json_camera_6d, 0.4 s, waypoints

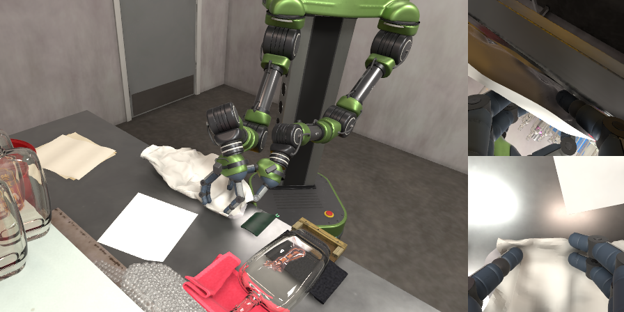R -46 132 932, -35 91 21, -85 -40 34, 48, tips 0 -34 145, 12 32 146, -12 31 146. L 3 102 980, -87 47 -15, 49 84 -22, 20, tips 0 19 146, 12 -18 146, -12 -18 146. Camera 1403, 7 -83 -55
{"right": {"position": [-0.046, 0.132, 0.932], "rotation": [-0.394, 0.060, -0.917, -0.851, -0.401, 0.339], "gripper": 0.048, "thumb": [0.000, -0.034, 0.145], "index": [0.012, 0.032, 0.146], "middle": [-0.012, 0.031, 0.146]}, "left": {"position": [0.003, 0.102, 0.980], "rotation": [-0.025, 0.271, 0.962, 0.494, 0.840, -0.224], "gripper": 0.020, "thumb": [0.000, 0.019, 0.146], "index": [0.012, -0.018, 0.146], "middle": [-0.012, -0.018, 0.146]}}

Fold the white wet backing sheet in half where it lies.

{"right": {"position": [-0.047, 0.134, 0.932], "rotation": [-0.392, 0.061, -0.918, -0.851, -0.402, 0.337], "gripper": 0.049, "thumb": [0.000, -0.034, 0.146], "index": [0.012, 0.032, 0.146], "middle": [-0.012, 0.033, 0.147]}, "left": {"position": [0.004, 0.106, 0.982], "rotation": [-0.024, 0.264, 0.964, 0.496, 0.841, -0.218], "gripper": 0.025, "thumb": [0.000, 0.024, 0.147], "index": [0.012, -0.018, 0.147], "middle": [-0.012, -0.017, 0.146]}}
